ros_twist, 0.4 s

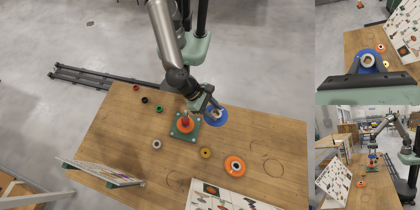R 536 330 1045, 12 71 -70, 99 -17 -1, 44. Base. Camera 801 279 1632, -36 -28 -89, -33 93 -16

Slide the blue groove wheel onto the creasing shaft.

twist: {linear: {x: 0.011, y: -0.113, z: 0.045}, angular: {x: 0.00, y: -0.01, z: 0.69}}
gripper: {position: 0.033}
cmd_vel: {linear: {x: 0.000, y: 0.000}, angular: {z: 0.000}}
